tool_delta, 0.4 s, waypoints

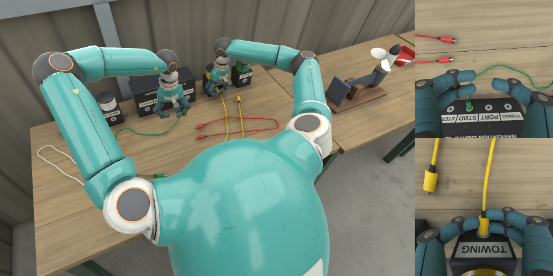R 66 764 859, -3 100 4, -88 -1 -47, 7, tips 0 -13 128, 12 10 130, -12 12 130. L -112 684 642, 0 100 1, -95 0 -32, 22, tips 0 20 130, 12 -19 131, -12 -19 131. Base. Camera 1614, 2 79 62, 100 -2 0

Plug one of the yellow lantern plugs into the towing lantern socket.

R491500498500499500493t500509495i500491496m500491495 L499501500500499500499t500500500i500499500m500500500 B500500500
